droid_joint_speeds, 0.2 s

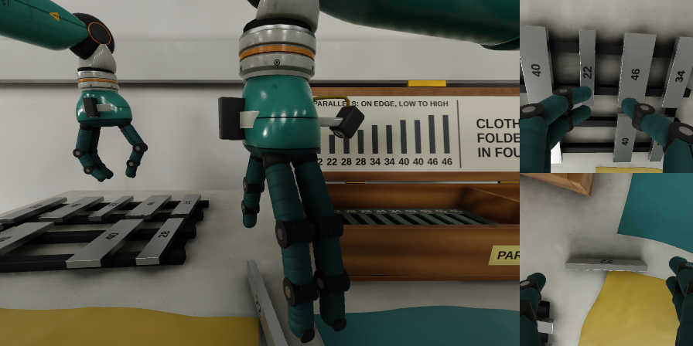R joints 98 39 -67 114 88 -95 -105, 382 -12 73, 0 1 -100, -94 -33 0, 126, tips 0 -75 145, 12 74 147, -12 74 146. L joints 105 61 -83 66 -77 85 -58, 611 280 99, 1 -6 -100, 8 -99 6, 32, tips 0 25 145, 12 -24 147, -12 -24 146. Torso joints 441. Base. Head 0 12. Camera 198 0 184, 98 0 -21, 0 -100 0

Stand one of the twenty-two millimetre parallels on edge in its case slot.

[-0.09, -0.03, -0.08, 0.00, -0.12, 0.06, 0.00, 0.00, 0.000, 0.000, 0.000, 0.000, 0.000, 0.000, 0.000, 0.000, 0.000, -0.07, -0.02, -0.08, -0.08, -0.15, -0.04, -0.03, 0.74, 0.000, 0.000, 0.000, 0.000, 0.000, 0.000, 0.000, -0.005, 0.000, 0.000, 0.000, 0.000, 0.00, 0.00, 0.00]
